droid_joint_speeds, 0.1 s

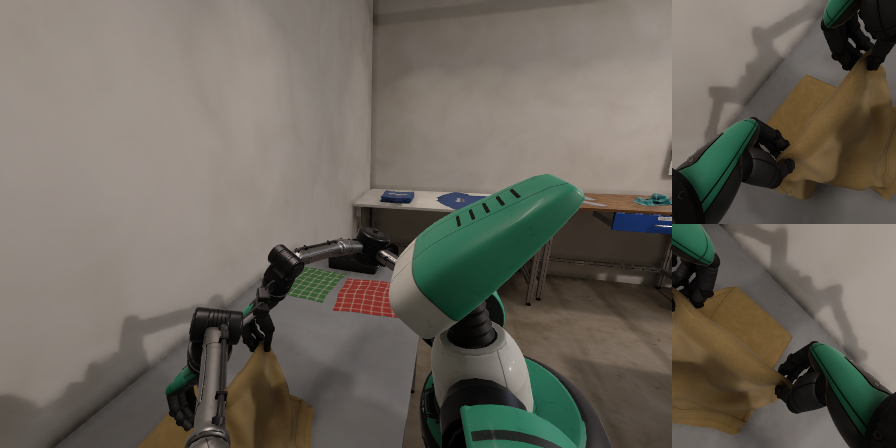R joints 120 45 -87 110 84 -88 65, 506 -101 188, -21 1 -98, 98 2 -21, 3, tips 15 40 123, 23 58 125, 3 59 124, -13 54 122, -28 54 109. L joints 130 43 -100 106 93 -74 44, 519 91 186, -19 8 -98, -92 33 20, 3, tips 18 -40 123, 24 -59 126, 4 -58 124, -13 -54 122, -28 -54 109. Torso joints 164. Base. Camera 200 506 681, 20 -94 -29, -98 -20 -1

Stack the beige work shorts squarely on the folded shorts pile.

[-0.07, -0.12, -0.03, -0.26, -0.07, 0.07, -0.13, 1.00, 0.000, 0.000, 0.000, 0.000, 0.000, 0.000, 0.000, 0.000, 0.000, 0.000, 0.000, 0.000, 0.000, 0.000, 0.000, -0.11, -0.10, 0.00, -0.26, -0.03, 0.05, -0.15, 1.00, 0.000, 0.000, 0.000, 0.000, 0.000, 0.000, 0.000, 0.000, 0.000, 0.000, 0.000, 0.000, 0.000, 0.000, 0.000, 0.000, 0.000, 0.000, 0.00]
